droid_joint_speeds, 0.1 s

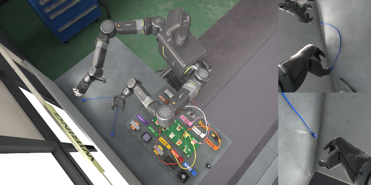R joints 99 32 -103 79 32 -46 13, 740 -197 67, 57 -54 -61, 68 73 -1, 28, tips 15 18 124, 15 77 126, 6 44 74, -10 40 66, -21 39 60. L joints 108 19 -113 110 32 -84 47, 566 80 65, 49 61 -62, -77 63 1, 29, tips 15 -17 124, 15 -78 126, 6 -44 74, -10 -40 66, -21 -39 59. Torso joints 195. Base. Camera 573 393 1169, -17 -29 -94, -85 53 -1

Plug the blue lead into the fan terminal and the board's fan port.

[0.05, -0.05, -0.13, -0.01, 0.17, 0.51, -0.32, 0.82, 0.000, 0.026, 0.000, 0.002, 0.028, 0.000, 0.000, 0.000, 0.000, 0.000, 0.000, 0.000, 0.000, 0.000, 0.000, 0.05, 0.46, -0.21, -0.34, -0.18, 0.87, -0.33, 0.80, 0.002, -0.029, -0.001, 0.001, -0.022, -0.002, 0.000, 0.000, 0.000, 0.000, 0.000, 0.000, 0.000, 0.000, 0.000, 0.004, 0.000, 0.000, 0.00]
